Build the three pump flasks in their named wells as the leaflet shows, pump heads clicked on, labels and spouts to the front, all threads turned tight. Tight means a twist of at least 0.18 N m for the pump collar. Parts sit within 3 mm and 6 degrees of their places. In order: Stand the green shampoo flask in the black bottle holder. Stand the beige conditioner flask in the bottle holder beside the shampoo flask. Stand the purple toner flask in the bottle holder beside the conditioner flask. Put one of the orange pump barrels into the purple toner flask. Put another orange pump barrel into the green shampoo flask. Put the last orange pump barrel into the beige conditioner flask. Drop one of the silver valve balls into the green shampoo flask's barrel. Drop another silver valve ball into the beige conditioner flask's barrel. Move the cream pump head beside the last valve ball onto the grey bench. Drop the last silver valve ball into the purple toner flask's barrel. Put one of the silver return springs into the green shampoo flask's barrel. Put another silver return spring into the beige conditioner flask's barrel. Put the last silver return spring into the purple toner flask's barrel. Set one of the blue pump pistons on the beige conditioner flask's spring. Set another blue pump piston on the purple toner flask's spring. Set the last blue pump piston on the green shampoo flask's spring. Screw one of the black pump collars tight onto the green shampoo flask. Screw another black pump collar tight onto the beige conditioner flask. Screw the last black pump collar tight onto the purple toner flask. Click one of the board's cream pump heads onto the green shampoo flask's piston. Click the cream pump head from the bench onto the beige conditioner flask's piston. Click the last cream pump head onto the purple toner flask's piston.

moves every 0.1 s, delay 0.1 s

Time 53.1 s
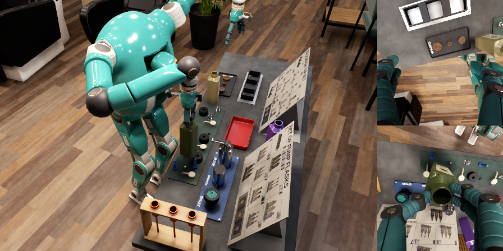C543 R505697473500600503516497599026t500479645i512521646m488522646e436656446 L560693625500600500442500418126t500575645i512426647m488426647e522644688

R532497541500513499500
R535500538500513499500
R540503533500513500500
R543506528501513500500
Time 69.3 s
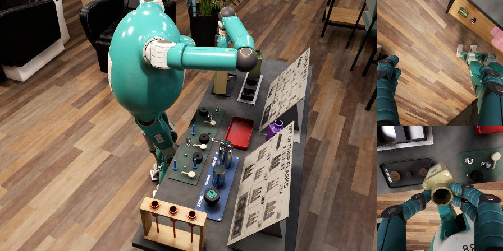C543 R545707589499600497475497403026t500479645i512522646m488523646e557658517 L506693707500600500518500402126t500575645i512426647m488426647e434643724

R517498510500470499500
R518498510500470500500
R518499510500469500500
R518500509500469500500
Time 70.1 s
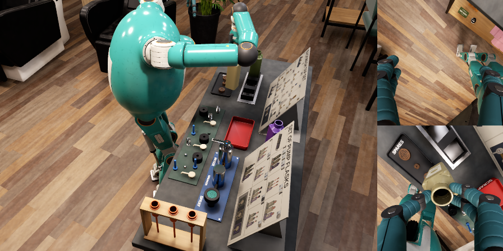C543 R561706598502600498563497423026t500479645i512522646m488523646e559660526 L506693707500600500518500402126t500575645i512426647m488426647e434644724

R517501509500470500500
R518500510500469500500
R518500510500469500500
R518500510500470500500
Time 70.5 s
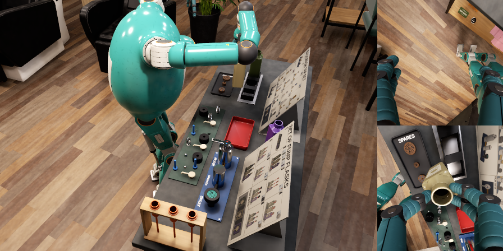C543 R568706602503600499589497455026t500479645i512522646m488523646e559661529 L506693707500600500518500402126t500575645i512426647m488426647e434644724

R518500509500470499500
R518500509500469499500
R518501510500469500500
R518501510500469500500
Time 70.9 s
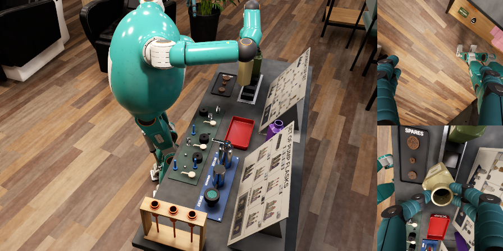C543 R576706606503600500600497500026t500479645i512522646m488523646e559661534 L506693707500600500518500402126t500575645i512426647m488426647e434644724

R517500510500469500500
R517500509500470500500
R517500509500472499500
R515500508500475499500
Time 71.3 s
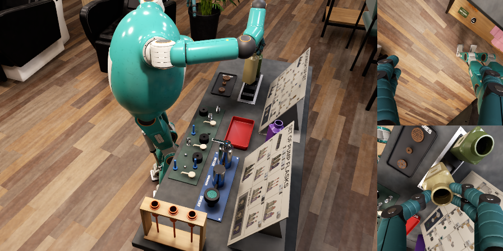C543 R584707611502600501589497545026t500479645i512522646m488523646e559660540 L506693707500600500518500402126t500575645i512426647m488426647e434644724

R509500505500484500500
hold
hold
hold
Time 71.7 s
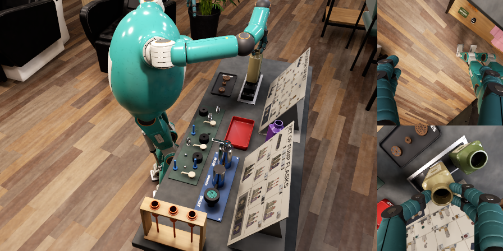C543 R588707613502600502576497565026t500479645i512522646m488523646e558660544 L506693707500600500518500402126t500575645i512426647m488426647e434644724

R500503499501499500500
R500507499501497500500
R500508499501497500500
R500507499501497500500
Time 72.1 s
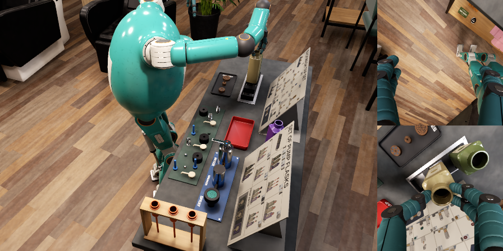C543 R588709613502600503574496567026t500479645i512522646m488523646e558662542 L506693707500600500518500402126t500575645i512426647m488426647e434644724

R500504499
hold
hold
hold
R500501501499499500500
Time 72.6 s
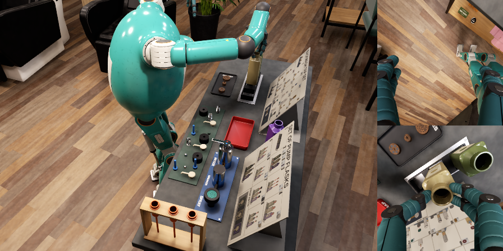C543 R588710613502600504573496569026t500479645i512522646m488523646e559662542 L506693707500600500518500402126t500575645i512426647m488426647e434644724

R500503501
R499504501500499500500
R499505501
R500505500
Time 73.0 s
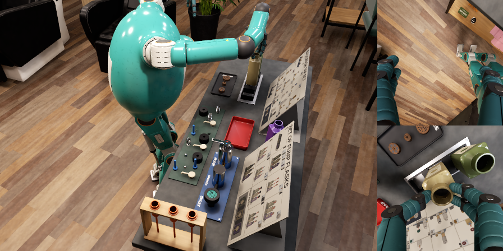C543 R588712613502600503572496570026t500479645i512522646m488523646e558663542 L506693707500600500518500402126t500575645i512426647m488426647e434644724

R500506500
R500506500
R500505500
R500504500
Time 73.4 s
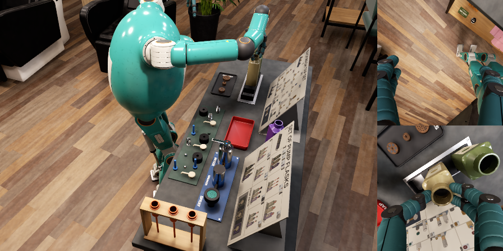C543 R588714613502600503572496570026t500479645i512522646m488523646e559664542 L506693707500600500518500402126t500575645i512426647m488426647e434644724

R500505500
R500506500
R500505500
R500505500
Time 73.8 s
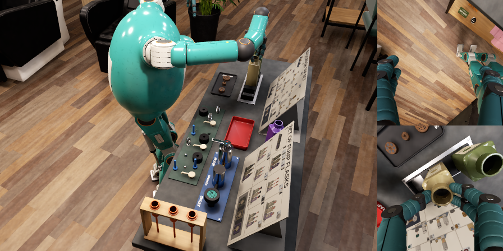C543 R588717613502600503572496570026t500479645i512522646m488523646e559665542 L506693707500600500518500402126t500575645i512426647m488426647e434644724

R500506500
R500506500
R500505500
R500505500
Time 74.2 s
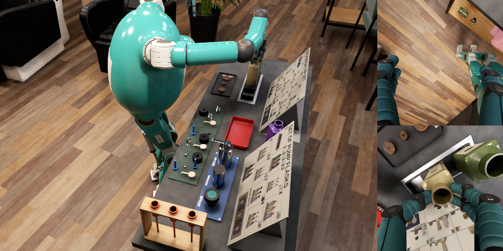C543 R588719613502600503572496570026t500479645i512522646m488523646e559667542 L506693707500600500518500402126t500575645i512426647m488426647e434644724

R500505500
R500500500
hold
hold
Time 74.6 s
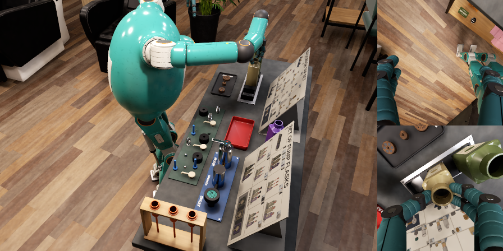C543 R588720613502600503572496570026t500479645i512522646m488523646e559667542 L506693707500600500518500402126t500575645i512426647m488426647e434644724

Ri500486495
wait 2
Rt500512496i500490497m500489497
Rt500504499i500497499m500497499
Rt500499500i500501500m500501500
Rt500498500i500502500m500502500
Rt500497500i500503500m500503500
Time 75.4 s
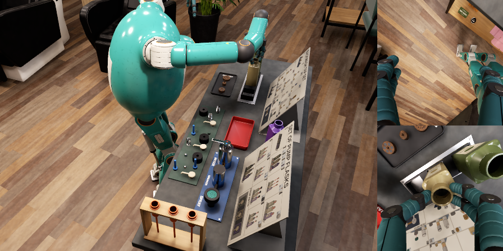C543 R588719613502600503572496570031t500477645i512524646m488525647e559667542 L506693707500600500518500402126t500575645i512426647m488426647e434644724

Rt500495500i500504500m500504500
Rt500492500i500506500m500506500
Rt500494500i500504500m500504500
hold
hold
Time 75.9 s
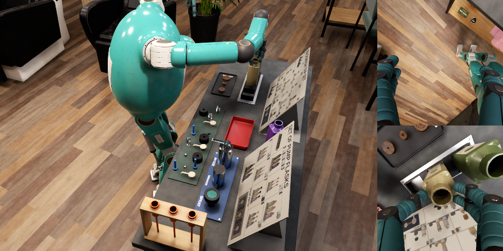C543 R588720613502600503572496570044t500469645i512530646m488530647e559667542 L506693707500600500518500402126t500575645i512426647m488426647e434644724

hold
hold
R500489499t500498500i500502500m500502500
R500478497
R500474490500501500500i500502500
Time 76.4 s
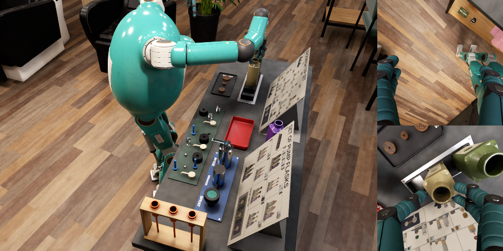C543 R588716613502600504572496570045t500468645i512530646m488531647e559666542 L506693707500600500518500402126t500575645i512426647m488426647e434644724

R501477481500502501500
R502480468500506501500
R503485457500510500500
R503491450500512500500
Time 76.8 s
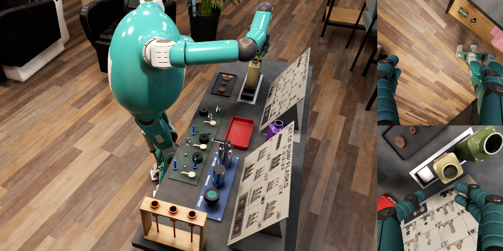C543 R589707602502600503576496565047t500467645i512532646m488532647e559661534 L506693708500600500518500402126t500575645i512426647m488426647e434644724

R503496448500512500500
R503499448499512501500
R502500448499512501500
R502501448500512500500
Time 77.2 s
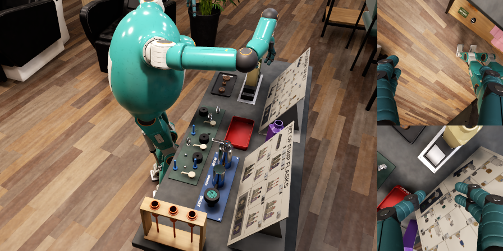C543 R590705576503600503588496547048t500467645i512532646m488532647e555660509 L506693707500600500518500402126t500575645i512426647m488426647e434644724

R503501448500512500500
R503500448499513500500
R503500448499513501500
R503501448500512501500
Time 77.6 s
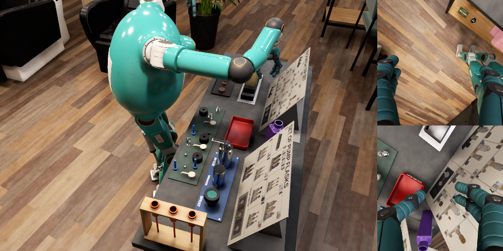C543 R592705553503600502595496530048t500467645i512532646m488532647e547659491 L506693707500600500518500402126t500575645i512426647m488426647e434644724

R503501447500512500500
R502501447499512500500
R502501448499512500500
R503501448500512500500
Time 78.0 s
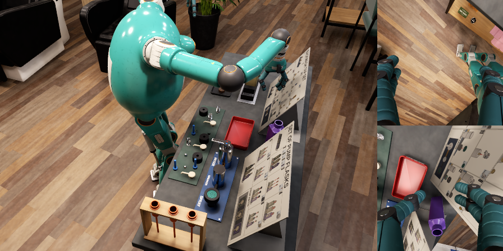C543 R593706529503600501599496511048t500467645i512532646m488532647e537658478 L506693707500600500518500402126t500575645i512426647m488426647e434644724

R503501448500512500500
R503501448500512500500
R502502449499512500500
R502503453499511500500
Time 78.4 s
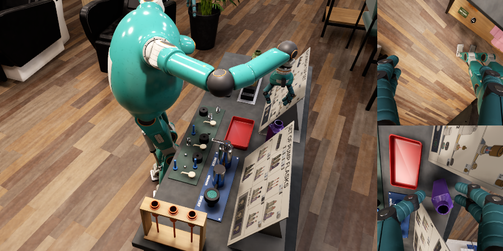C543 R595706506503600501600497493048t500467645i512532646m488532647e528656470 L506693707500600500518500402126t500575645i512426647m488426647e434644724

R502505460500509500500
R501508472500506500500
R501509484499503500500
R501506494499501500500
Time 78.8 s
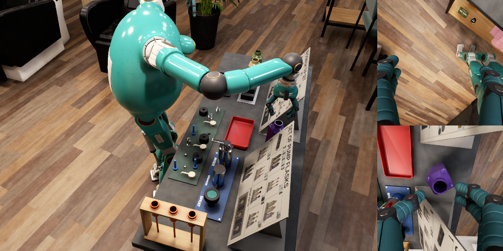C543 R596709493503600500598497483048t500467645i512532646m488532647e524656467 L506693707500600500518500402126t500575645i512426647m488426647e434644724

hold
R500500500
hold
R500500500500503500500
R500500501500517500500
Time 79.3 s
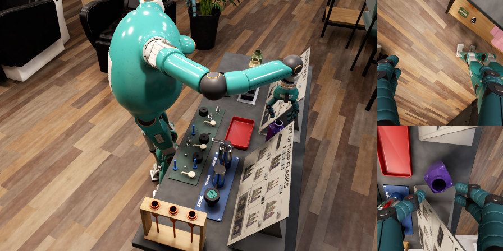C543 R596710493503600500598497482048t500467645i512532646m488532647e524656467 L506693707500600500518500402126t500575645i512426647m488426647e434644724

R499499503500532500500
R499499503500539500500e500496501
R500499503500537500500
R500499501500523500500
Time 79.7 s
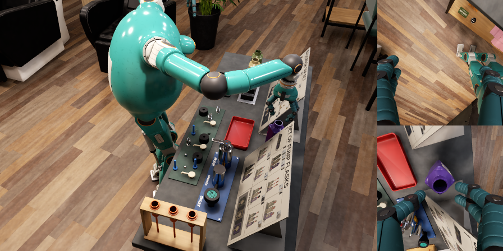C543 R596710494503600499583497445048t500467645i512532646m488532647e525656467 L506693707500600500518500402126t500575645i512426647m488426647e434644724

hold
hold
hold
R500507500
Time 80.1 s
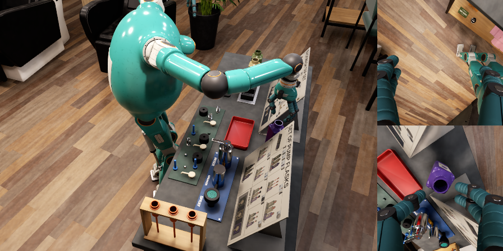C543 R596709494502600498571497429048t500467645i512532646m488532647e525656468 L506693707500600500518500402126t500575645i512426647m488426647e434644724

R500514500
R500519500
R500521500
R499518500
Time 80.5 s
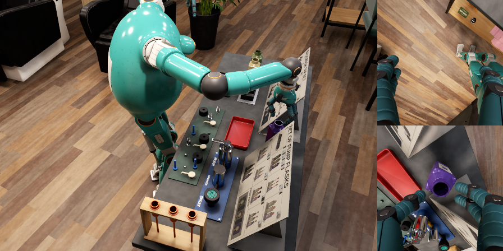C543 R596716494502600498571497429048t500467645i512532646m488532647e525658467 L506693707500600500518500402126t500575645i512426647m488426647e434644724

R499513500
R500506500
hold
hold
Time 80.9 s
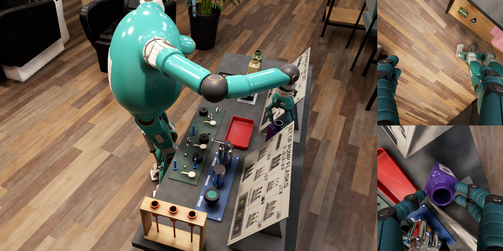C543 R596720494502600498571497429048t500467645i512532646m488532647e525659467 L506693707500600500518500402126t500575645i512426647m488426647e434644724

hold
Rt500505500i500495500m500495500
hold
Rt500505500m500495500
Rt500505500i500495500m500495500
Rt500505500m500495500
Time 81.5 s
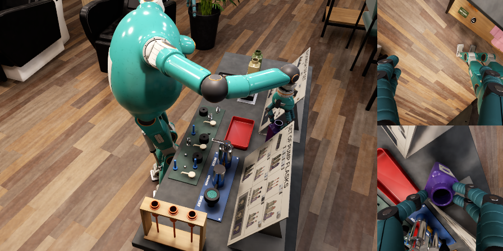C543 R596720494502600498571497429038t500472645i512527646m488527647e525659467 L506693707500600500518500402126t500575645i512426647m488426647e434644724

Rt500505500i500496500m500495500
Rt500505500i500496500m500495500
Rt500501500i500496500m500499500
Rt500499500i500499500
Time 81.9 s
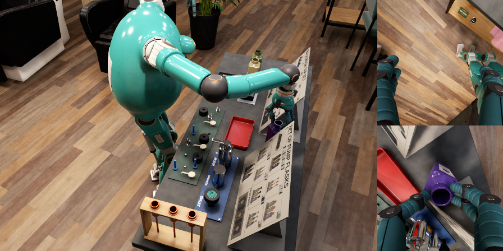C543 R596720494502600498571497429030t500476646i512522647m488523647e525659467 L506693707500600500518500402126t500575645i512426647m488426647e434644724

Rt500508497i500496498m500494498
Rt500516494i500491497m500488496
hold
Ri500491498
Rt500513496
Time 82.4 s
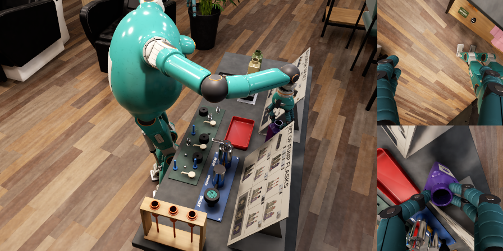C543 R596720494502600498571497429027t500478645i512522646m488523646e525659467 L506693707500600500518500402126t500575645i512426647m488426647e434644724

hold
hold
hold
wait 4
R500489501
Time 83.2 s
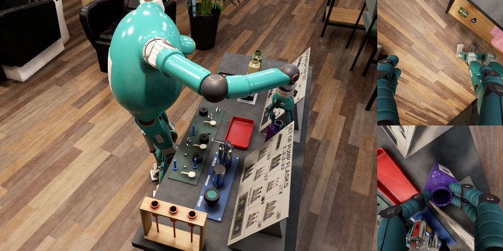C543 R596720494502600498571497429027t500478645i512522646m488523646e525659467 L506693707500600500518500402126t500575645i512426647m488426647e434644724

R498479502500501500500
R494473506500508500500
R489473510500515500500
R486477514500522500500
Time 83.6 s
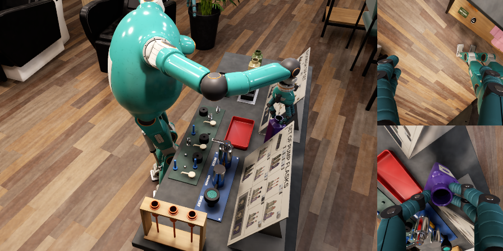C543 R594711496502600498565497424027t500478645i512522646m488523646e524655467 L506693707500600500518500402126t500575645i512426647m488426647e434644724

R484482517500528500500
R482485519500530500500t500514495i500490497m500487496
R481487520500530500500t500516494i500489496m500486495
R481489521500530500500t500518493i500487495m500485495
